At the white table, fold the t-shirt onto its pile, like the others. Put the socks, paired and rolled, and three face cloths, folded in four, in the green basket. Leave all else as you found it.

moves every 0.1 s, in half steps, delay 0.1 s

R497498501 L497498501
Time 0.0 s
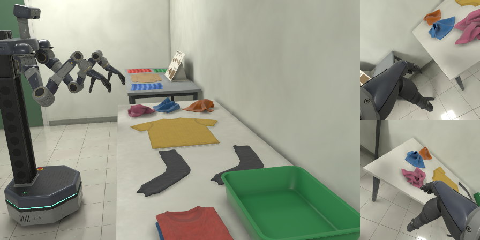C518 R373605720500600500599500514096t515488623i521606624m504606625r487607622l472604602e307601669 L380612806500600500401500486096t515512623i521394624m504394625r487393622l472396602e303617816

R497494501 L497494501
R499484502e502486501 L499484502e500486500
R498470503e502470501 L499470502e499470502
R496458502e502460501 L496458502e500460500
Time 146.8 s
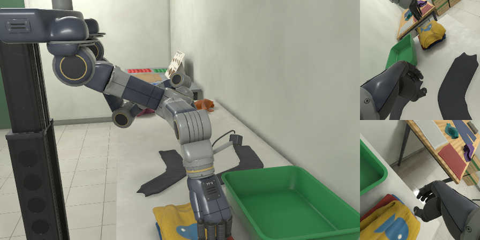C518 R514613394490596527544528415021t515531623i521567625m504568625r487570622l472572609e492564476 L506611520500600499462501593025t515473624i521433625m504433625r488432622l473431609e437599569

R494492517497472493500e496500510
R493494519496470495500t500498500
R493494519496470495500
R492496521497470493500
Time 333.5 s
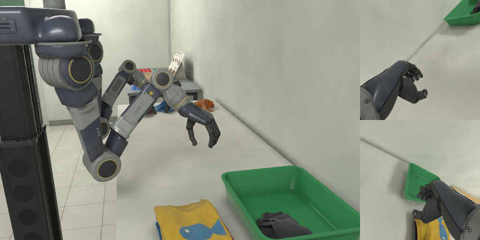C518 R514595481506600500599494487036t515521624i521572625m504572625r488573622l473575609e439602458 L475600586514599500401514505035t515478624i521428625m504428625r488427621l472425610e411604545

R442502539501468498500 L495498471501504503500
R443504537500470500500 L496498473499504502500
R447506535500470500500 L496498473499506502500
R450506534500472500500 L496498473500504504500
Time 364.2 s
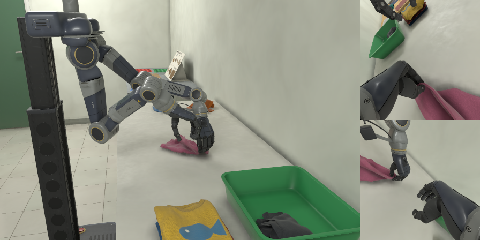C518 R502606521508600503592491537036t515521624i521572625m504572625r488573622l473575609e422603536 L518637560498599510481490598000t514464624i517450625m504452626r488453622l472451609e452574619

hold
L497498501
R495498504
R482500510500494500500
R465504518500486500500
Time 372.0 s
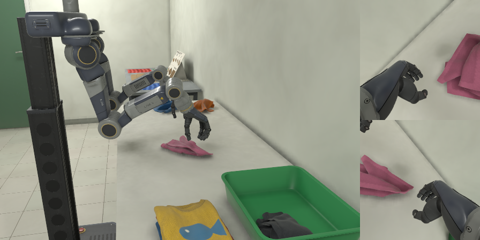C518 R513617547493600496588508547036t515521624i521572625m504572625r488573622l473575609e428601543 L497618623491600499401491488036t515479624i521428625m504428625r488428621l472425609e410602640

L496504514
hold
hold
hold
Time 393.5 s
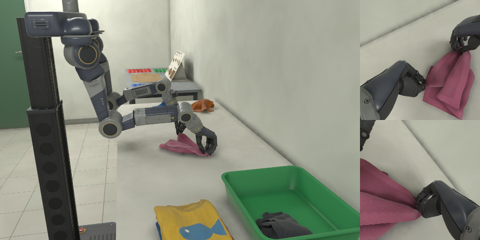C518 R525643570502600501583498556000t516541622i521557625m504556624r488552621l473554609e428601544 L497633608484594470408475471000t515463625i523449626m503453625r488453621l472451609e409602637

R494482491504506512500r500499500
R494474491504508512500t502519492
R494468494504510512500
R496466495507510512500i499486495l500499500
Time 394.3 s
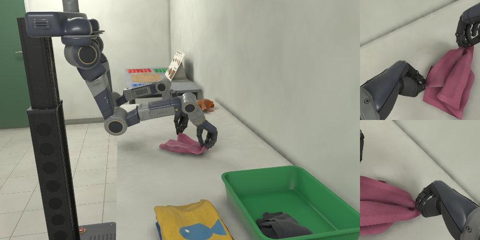C518 R523634568487599507588508547000t516542623i520557625m504554625r488551621l472553609e433599547 L497633608484594470408474471000t515463625i523449626m503453625r488453621l472451609e409602637

Rm500494497
R494494498i499485494l500499500 L497492501
R487478499501502498500i499485494r500499500 L494478501500500496500
R481464497502504497500 L493464500503502492500
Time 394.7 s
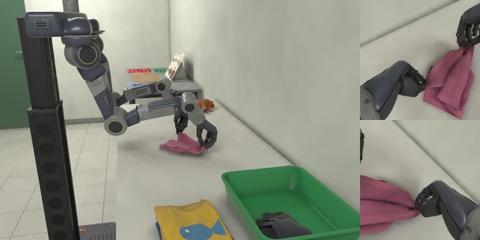C518 R523633568488599507588508547000t516542623i520557626m504554625r488550621l472552609e433599546 L497631609484594470408475471000t515463625i523449626m503453625r488453621l472451609e409602637

R477456495505504496500 L490456501503504492500
R474448493505506496500 L489450502502506489500
R469444492503506495500 L489446502502506489500
R468440494504506493500 L487442501504506490500
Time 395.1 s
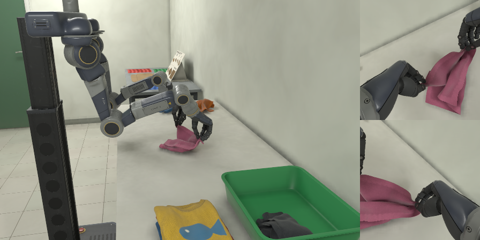C518 R518624567491599510590504544000t517542623i522557626m504554624r488549621l472552609e429600545 L495623609489595472406481473000t515463625i523449626m503453625r488453621l472451609e407603637

R467438493506506494500 L486436500503506488500
R465434492505508496500 L483434501504506486500
R461432490505508496500 L480434502503506488500
R460432491506508494500t501521491 L480432502503506488500
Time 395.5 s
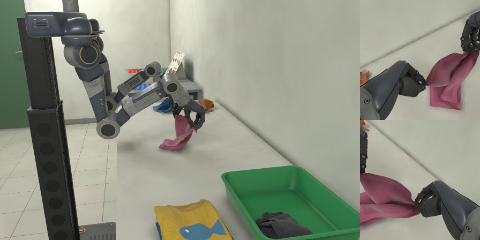C518 R510608565497599515592497538000t517542623i522557626m504554624r488549621l472552609e425601543 L492607610498597475403492477000t515462625i523448626m503453625r488453621l472451609e408603637

R459432493506508494500 L480432502504506486500
R459432493506506494500 L478434500504508486500
R460434491506506494500m501494498e505496515 L477436499503508488500
R462436492504506493500 L477438499505506489500
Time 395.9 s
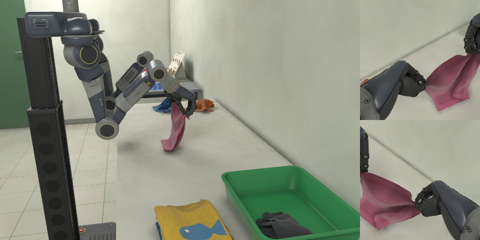C518 R503595564502598519594492533000t517543623i522557626m504554625r488549621l472552609e424602543 L489594610506597477402502481000t515462625i523448626m503453625r488453621l472451609e410602638

R464440494503506495500t501521490i498484494l500499500 L478440500505506489500
R464444494505506496500m500493497 L478444500502506489500
R467448493505506496500 L478450500502504489500
R471454493505506496500r500499500 L481456500504504490500
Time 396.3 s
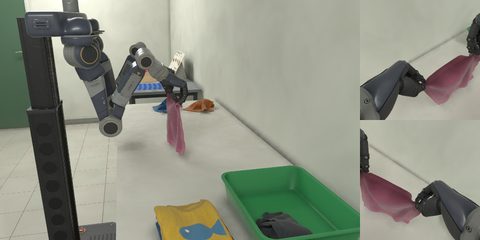C518 R494580562508597523595486527000t516542623i521557626m504553625r488549621l472551609e427600546 L484580610515597480402512486000t515462625i523448626m503453625r488453621l472451609e416600639

R474460496502504497500 L483460501503504492500
R481470497501504498500t502522490 L486470500502504494500
R489484498 L491486499
hold
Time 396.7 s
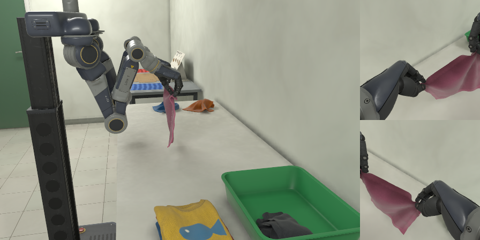C518 R490573561511596524596483524000t516542623i521557626m504553625r488548621l472551609e431598550 L481572610520596481402518489000t515462625i523448626m503453625r488453621l472451609e421598640

Ri499483494 L498498499
hold
Ri499483493l500499500
Rm501493497r500499500
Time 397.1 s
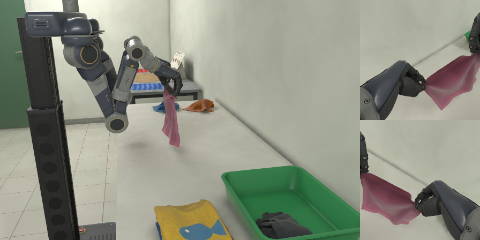C518 R490572561511596524596483524000t517542623i522556626m504553625r488548621l472551609e432598551 L481572610519596481402518489000t515462625i523448626m503453625r488453621l472451609e422598640

R495508497 L494508501502500501500
R493520493497500498500 L493522503504500500500
R492528490 L491528504504500500500
R491530492497500498500 L488528504504500500500
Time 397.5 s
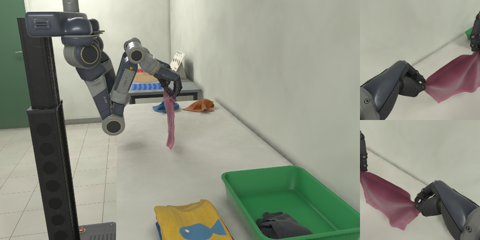C518 R489576560512597522596483524000t517542623i523556626m504553625r488548621l472550609e429599548 L480576611519597483402517490000t515462625i523448626m503453625r488453621l472451609e419599639

R500530496 L500530504
R516530501499500502500 L516530505501498503500
R523530505500500504500 L523532505500500504500
R525532506498500506500 L525532506500500504500
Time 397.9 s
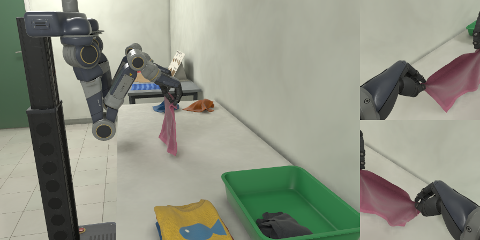C518 R491582560511597521596484524000t517542623i523556626m504553625r488548621l472550609e421602542 L482582612517597484402516489000t515462625i523448626m503453625r488453621l472451609e411602638

R530534505497500505500 L529532507498500506500
R537536505497500505500 L536534506500500507500
R542538508497500508500 L542538508500500507500
R544538509499500509500 L545540507499500509500
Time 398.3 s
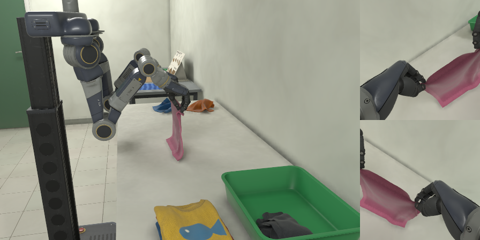C518 R499591561506598519596489525000t517542623i523556626m504553625r488548621l472550609e421602541 L489590614512598484401510490000t515462625i523448626m503453625r488453621l472451609e410602638

R544538509500500507500 L543540506499500509500
R543540506497502508500 L542538508498500506500e519494512
R543540506497500508500 L542540508497500508500
R544542509497500508500 L544544509499498509500
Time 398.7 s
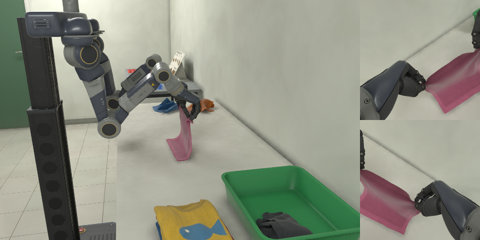C518 R508599563500598518597496525000t517542623i523556626m504553625r488548621l472550609e426601544 L498599615506598483401504490000t515462625i523448626m503453625r488453621l472451609e414601640

R544546509496500510500e527486522 L547546508501500510500
R545546507496500510500 L547546508500500512500
R547546508498500511500 L547544508498500511500
R547546508498500511500 L547544508499500509500
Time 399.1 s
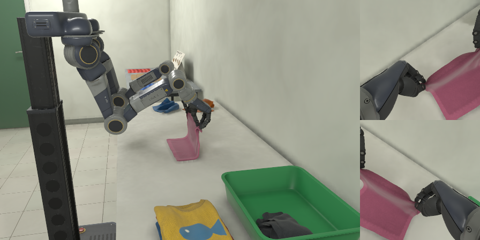C518 R519610565491598516597505525000t517542623i523556626m504553625r488548621l472550609e432598549 L510610617496598482401494490000t515462625i523449626m503453625r488453621l472451609e420598642

R545544507496502510500 L545546507499500509500
R545544507496502510500 L545546507499500509500
R544544509497500508500 L545542507499500509500
R542540508497500508500 L544540509499500509500
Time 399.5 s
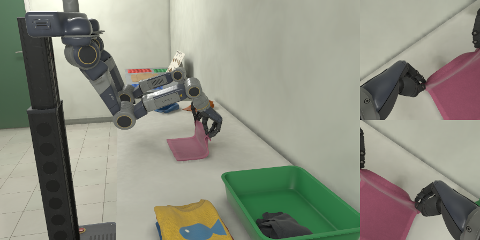C518 R530621567482597514596514525000t517542623i523556626m504553625r488548621l472550609e440594552 L520621619488597481402486490000t515462625i523449626m503453625r488453621l472451609e428595643

R543538506497500508500 L542540508499498509500
R543538506497500508500 L542538508499498509500
R542540508496500510500 L542538508499500509500
R542538508498500511500 L542538508499500509500
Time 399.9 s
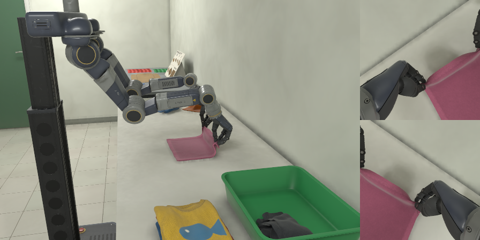C518 R540630568475596512595522524000t517542623i523556626m504553625r488548621l472550609e450588553 L531630621480596480403478490000t515462625i523449626m503453625r488453621l472451609e437588643

R528526504 L528526504500500507500
R509508501 L509510501
R497498501
hold
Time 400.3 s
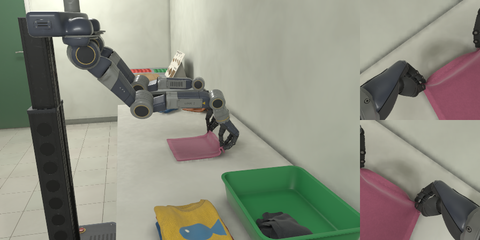C518 R545635569471595511594526524000t517542623i523556626m504553625r488548621l472550609e458583552 L536635622476595480404473490000t515462625i523449626m503453625r488453621l472451609e445582641

hold
hold
hold
L500500500
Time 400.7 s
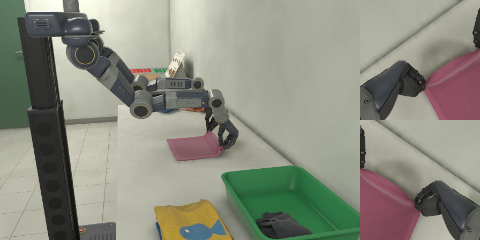C518 R545635569471595511594525524000t517542623i523556626m504553625r488548621l472550609e458583552 L536635622476595480404474490000t515462625i523449626m503453625r488453621l472451609e445582641

hold
hold
R488480497500502496500 L486478496500500493500
R478460493502502489500 L477458492500500486500
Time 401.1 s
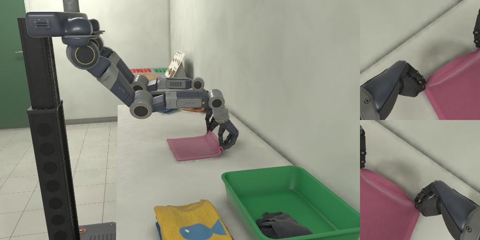C518 R545635569472595511594525524000t517542623i523556626m504553625r488548621l472550609e458583552 L536635622476595480404474490000t515462625i523449626m503453625r488453621l472451609e445582641

R471454489502500485500 L469452492501500484500
R469456490504500483500 L468454491502500482500
R465464492505500482500 L465462492503500481500
R460474489506500480500 L459472490504500479500
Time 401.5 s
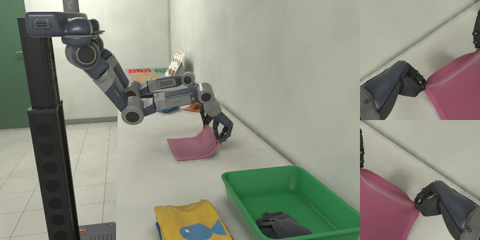C518 R539625567484598513596512524000t517542623i524556626m504553625r488548621l472550609e449589552 L530625620490598481401488489000t515462625i523449626m503453625r488453621l472451609e435590642

R455478488507500478500e436534488 L454478490502500478500
R455478488507500478500 L453478489501502477500
R455476488505500477500 L455476488502502475500
R454480490505500477500 L455480488503500476500
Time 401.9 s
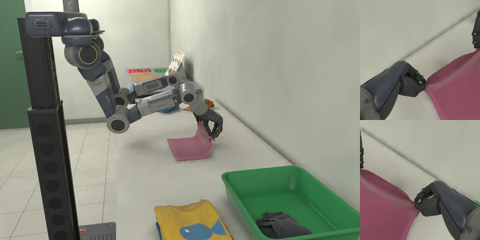C518 R530620565501598518597495524000t517542623i524556626m504553625r488548621l472550609e434597549 L521619618508598483401506490000t515462625i523448626m503453625r488453621l472451609e421598641

R453496489507500478500 L451496488502500478500
R449510487507500478500 L448510488502500478500
R446514487505500477500 L448514488503500476500
R446516487506500475500 L448514488503500476500
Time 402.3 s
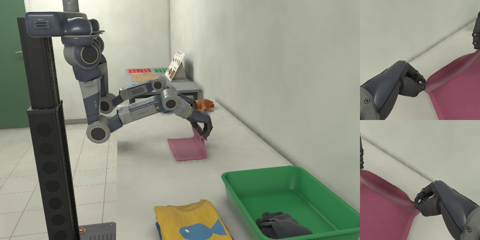C518 R520619563518596522594477523000t517542623i524556626m504553625r488548621l472550609e417604537 L511619616526596485404524490000t515462625i523448626m503453625r488453621l472451609e403603636

R449516487508500477500 L446516487502500478500
R449518487507500478500 L448518488502500478500
R454524490505500482500t501522490 L454524490501500479500
R458530492504500483500 L460532491502500482500
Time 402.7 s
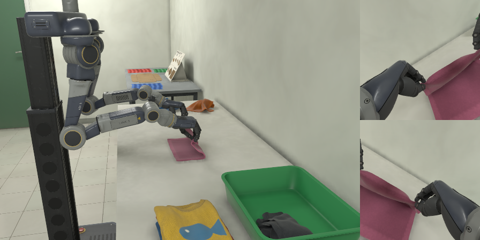C518 R511622561533591526589461522000t517543623i524556626m504553625r488548621l472550609e399603517 L501622613540591487408539491000t515462625i523448626m503452625r488453621l472451609e381604629

R460534491505500484500 L462536492502500485500
R460536491504500486500 L459534493500500486500
R460534491504500486500 L459534493500500486500
R461530494504500486500 L462532492502500485500
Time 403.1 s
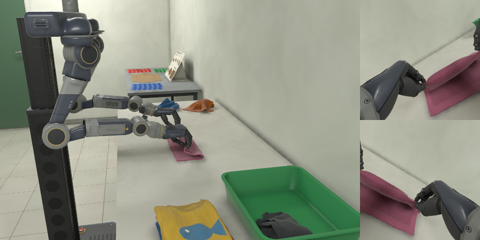C518 R501630558545585529584449521000t517543623i524557626m504553626r488548621l472550609e387597506 L492630611552584488415551491000t515462625i523448626m503452626r488453621l472451609e367600624

R476518497 L477518495
L492504497
hold
hold
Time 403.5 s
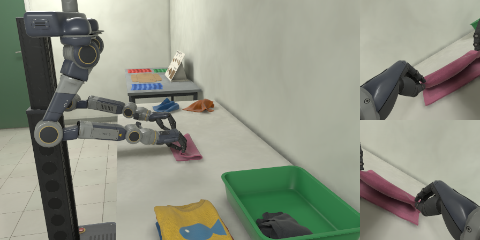C518 R497634558549582530581445520000t517543623i524557626m504553626r488547621l472550609e382595505 L488633610557582489418556491000t515461625i523448626m503452626r488453621l472451609e361597621

hold
hold
L497498501
L497498501
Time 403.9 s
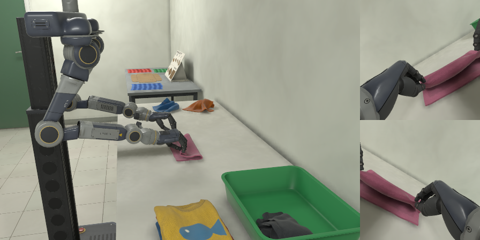C518 R498634558549582530581445520000t517543623i524557626m504553626r488547621l472550609e382595505 L488633610556582488417556491000t515462625i523448626m503452626r488453621l472451609e361597621

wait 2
R496508500497500501500 L491506499502500501500
R493514500496500502500 L486514496502498504500
R493516500496502502500 L486518496503498507500
R492518497495502504500 L485518498503498507500
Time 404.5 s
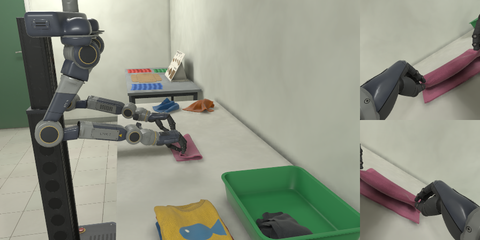C518 R497635558548583529582446521000t517543623i524557626m504553626r488547621l472550609e382595506 L487635610555583490417555491000t515462625i523448626m503452626r488453621l472451609e360596619

R492518497495502504500 L485518498503498507500
R494516498495502504500 L486516496504498505500
R496510500 L490510496
hold
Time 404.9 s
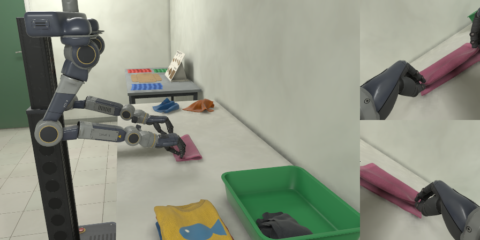C518 R496639557546585525583449521000t517543623i524557626m504553626r488547621l472550609e380595509 L484639610552585492414551491000t515462625i523448626m503452626r488453621l472451609e359595615

hold
L499500502499500502500
hold
hold
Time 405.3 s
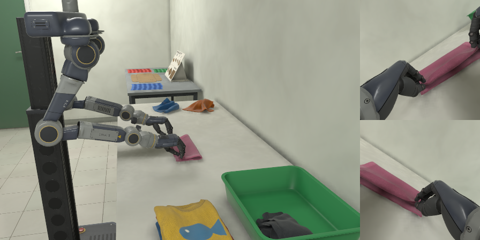C518 R496640557546586524584449521000t517543623i524557626m504553626r488547621l472550609e380595509 L483640609551586493414550491000t515462625i523448626m503452626r488453621l472451609e359594614

R497498501496500507500i496484493 L497498501500498507500
R496500500491502513500t500512495i497490496m500499498r499506501l499505501 L496498500502498515500t502483493i497510496m501500498r499494501l499495501
R497498501492502516500t499495499i498503498m500509499r500511501l499512501 L496500500503498518500t500501498i499495499m500487500r500489500l499487501e510502488
R497498501494502517500t499482501i499512499m500513499r499520500l500519501 L496500500501498517500t500513500i500484499m500480500r499477502l500481500
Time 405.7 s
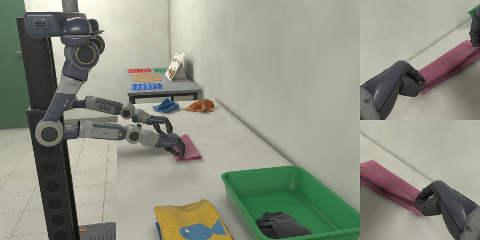C518 R495640557542588522585453522000t516543623i522557626m504553626r488548621l472550609e381596510 L483640609547588493412547490000t515462625i523448626m503452626r488453622l472451610e359595614

R496500500491502518500t499479501i499513499m500516500r500517500l500514500 L496500500501498517500t500517501i499483499m501484500r500483500l501482499
R494500501491500518500t499484502m500511501l501507499 L497498498503500518500i498486499m501488500r500489499l501491499
R496498500492500516500t500494501i500503500m500505501l501505499 L496498500503500518500t500506500i499495500m501495500l501495499
R493500500493502515500 L494500498501498517500t500501500m500498500
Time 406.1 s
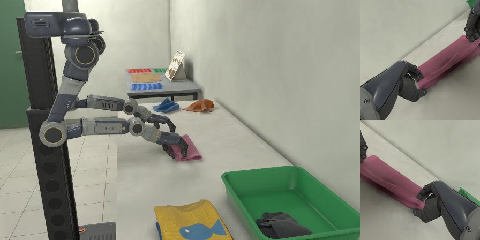C518 R494641557529595516592468524030t515524624i521570625m504570625r487569622l472568610e383597513 L482640609533594495406532490029t515476625i521430625m504432625r487431622l472429610e362596613

R487500499496502510500t500501500m500499500 L489500498501498510500
R476500497 L481500497i500501500
R472498496l500501500 L475502494
R472498496 L475500494
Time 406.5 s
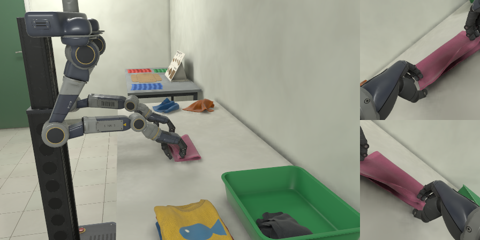C518 R491641556522597512594476524031t515524625i521570625m504570625r487570622l473572609e383598513 L479640609525597496404524489032t515477625i521430625m504430625r487430621l473427609e363596612

R473500494 L476500497
R474500496 L478500498
R485500498 L487502499
hold
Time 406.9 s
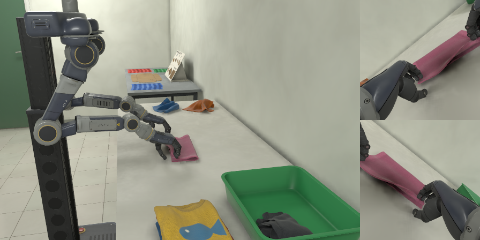C518 R485641555522597512594476524031t515524624i521570625m504570625r487570622l472572609e378595511 L474641608525597496404525489031t515477625i521430625m504430625r487430621l473427609e358593610

hold
hold
hold
R494486498 L494484501
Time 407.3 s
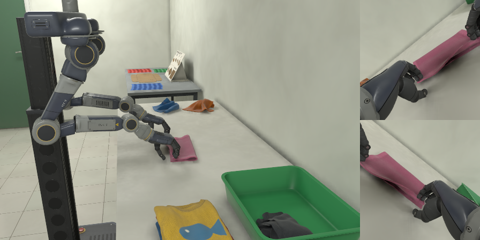C518 R485641555522597512594476524031t515524625i521570625m504570625r487570622l472572609e378594511 L474641607525597496404525490031t515477625i521430625m504430625r487430621l473427609e358593610

R492472495 L489470502499500502500
R490468494e494494487 L488466504
R490470494 L491470504
R493480496 L493482503498502499500
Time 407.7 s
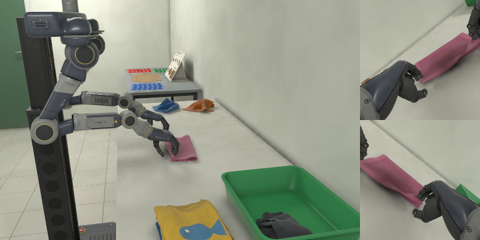C518 R483636554522597512594476524031t515524624i521570625m504570625r487570622l472573609e376593509 L472636608524597496403524489031t515477625i521430625m504430625r487430621l473427609e356592610

L497494501
R499500502 L499498502500500500500
hold
hold
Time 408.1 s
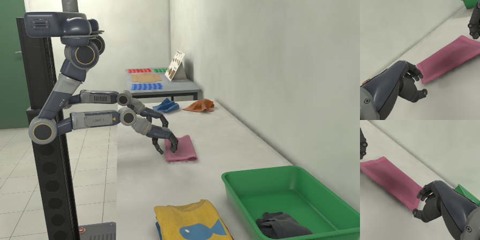C518 R483634553522597512594476524031t515524624i521570625m504570625r487570622l472573609e376593508 L471633608525597495403524490031t515477625i521430625m504430625r487430621l473427609e355592610

hold
R501490503497494501500t500498500i500502500m500502500r501503499l500502500 L499494509500502500500
R502480508497486501500 L498488518501506503500
R505476518497482501500t500498500m500502500r500502500l500502500 L498484522502508504500
R508476521496480502500 L500482526502508504500
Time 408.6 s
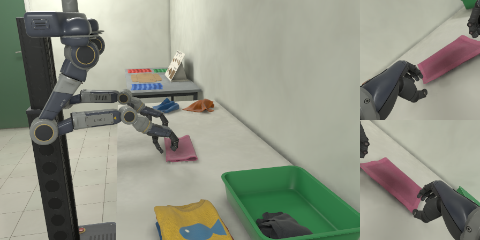C518 R483632554521597512593476529034t515522625i521571625m504571625r488572621l472574609e378594507 L471632610524597495403523492031t515477625i521430625m504430625r487430621l473427609e356593612

R507478526496478502500 L500482531502510504500
R508482531494476501500 L500482533502510504500
R511484535494476501500 L501484536502510504500
R510488540493474503500 L501484539502512504500
